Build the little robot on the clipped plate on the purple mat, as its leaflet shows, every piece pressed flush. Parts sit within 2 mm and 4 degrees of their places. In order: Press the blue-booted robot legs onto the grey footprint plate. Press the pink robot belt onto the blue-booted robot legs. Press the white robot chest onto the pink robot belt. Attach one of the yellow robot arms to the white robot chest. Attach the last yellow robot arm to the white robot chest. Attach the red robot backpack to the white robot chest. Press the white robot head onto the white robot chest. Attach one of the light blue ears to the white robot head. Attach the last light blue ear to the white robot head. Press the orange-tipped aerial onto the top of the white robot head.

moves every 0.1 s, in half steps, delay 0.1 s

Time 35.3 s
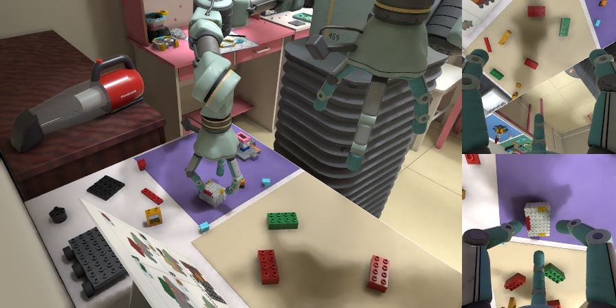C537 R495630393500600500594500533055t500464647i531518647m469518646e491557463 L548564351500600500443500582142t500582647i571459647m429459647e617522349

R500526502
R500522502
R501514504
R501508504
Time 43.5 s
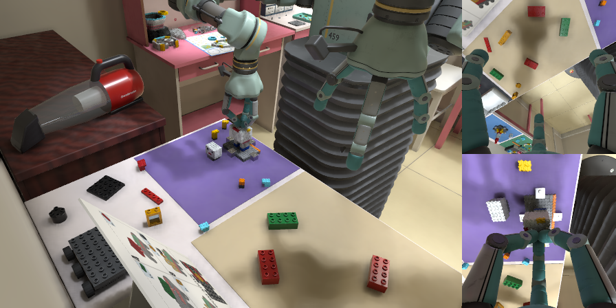C537 R510620442500600500599500514002t500491643i508504643m492504643e471552500 L548564351500600500443500582142t500582647i571459647m429459647e617522349

R502524504t500492505i507504504m494504504
R501526504502500498500t500490505i508505504m492505504
Rt500489506i509506505m491505505
Rt500488506i510506505m490506505
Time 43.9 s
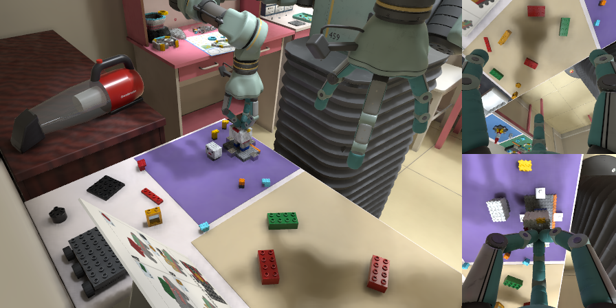C537 R510621442499600500599501514002t500491643i508504643m492505644e471552500 L549564352500600500443500582142t500582647i571459647m429459647e617522349

Rt500486507i511507506m489506506
Rt500485507i512508506m488507506
R502526504t500483507i513508506m486508506
R502524504t500482508i514509507m485508507
R502508504t500481508i514509507m484509507
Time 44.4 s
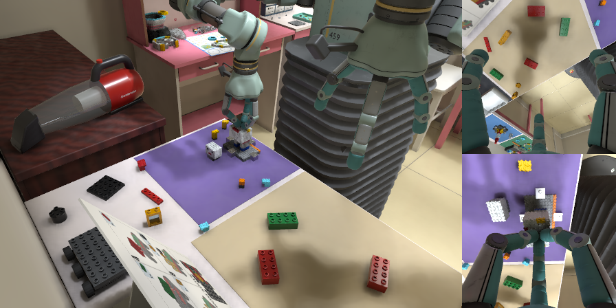C537 R510621442499600500599501514004t500490644i509505644m491505644e471552500 L549564351500600500443500582142t500582647i571459647m429459647e617522349

R501494504t500480507i515510507m484510507
R501486504t500480507m487508505
R497480504t500482504i514509504m487508503
R487474508500502498500t500485501i503502499m490506501
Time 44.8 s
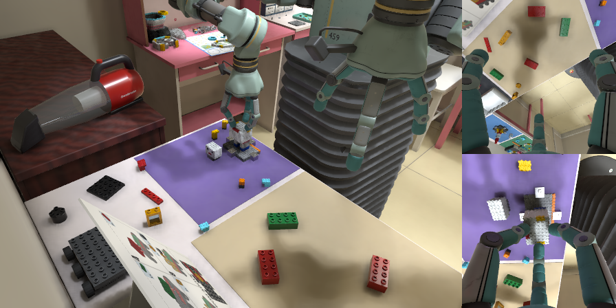C537 R510619442500600501599500514036t500473651i523513650m479512650e471551500 L548564351500600500443500582142t500582647i571459647m429459647e617522349

R471470512503506496500t500503497i496498497m500500498
R442482521520520481500t500510496i494496496m506497497
R417502527538534469500t500512496m507496497
R403526532553546459500
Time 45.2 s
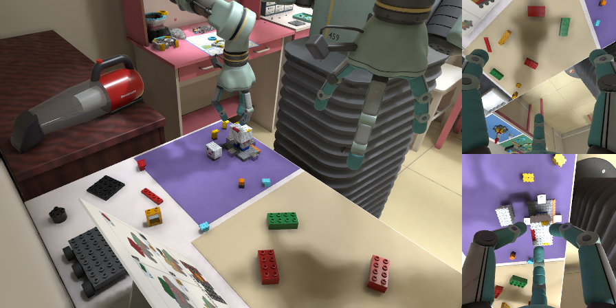C537 R502616445509599510599490504033t500475648i520512647m479512648e470549504 L549564351500600500443500582142t500582647i571459647m429459647e617522349

R410542536557548458500t500503499
R432554535550540467500i499499500
R454556534540530479500
R481548529523516489500
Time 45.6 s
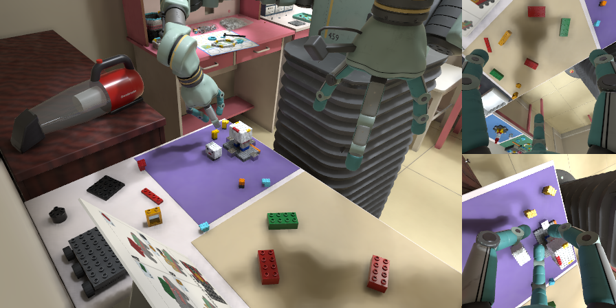C537 R490623450533588533593474475029t500478647i519511647m480511647e471552500 L548564351500600500443500582142t500582647i571459647m429459647e617522349

R497534523
R504518514
hold
hold
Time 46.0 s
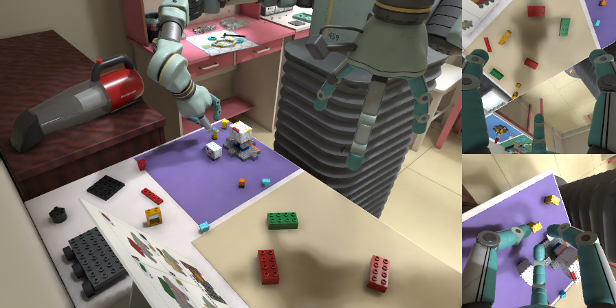C537 R488629454538585538591473469028t500478646i519511647m480511647e471556499 L548564351500600500443500582142t500582647i571459647m429459647e617522349

hold
R504506503
R507516507500500502500
R509524511
R510526513
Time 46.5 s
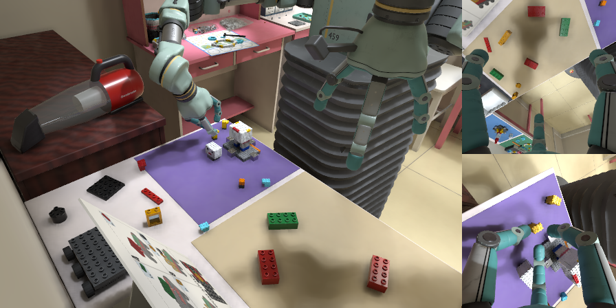C537 R489631454537585538591474469028t500478646i519511647m480511647e471558499 L548564351500600500443500582142t500582647i571459647m429459647e617522349

R510522513
R510518513
R507512509
R505508507
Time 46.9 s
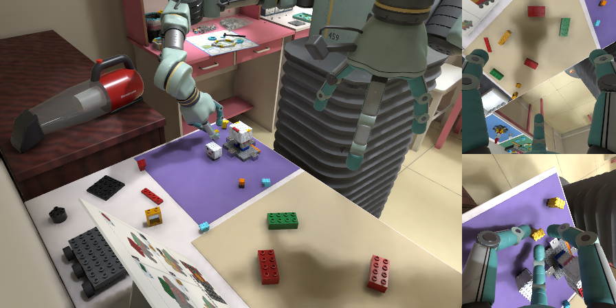C537 R491635456537585538591474469028t500478646i519511647m480511647e471560500 L548564351500600500443500582142t500582647i571459647m429459647e617522349

hold
hold
hold
Rt500505500i495497500m505497500
hold
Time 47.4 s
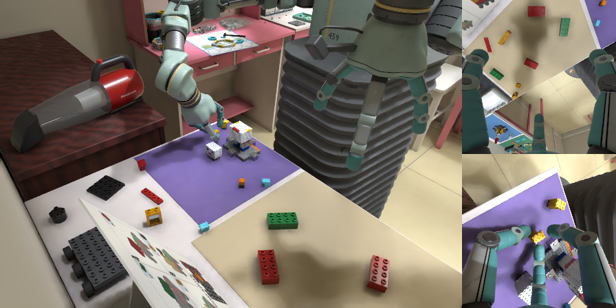C537 R491636456537585538591474469028t500478646i519511647m480511647e471561501 L548564351500600500443500582142t500582647i571459647m429459647e617522349

Rt500505500i495497500m505497500
Ri498499500
Rt500503499i495497498m505497498
Rt500503500i498499500m503498500
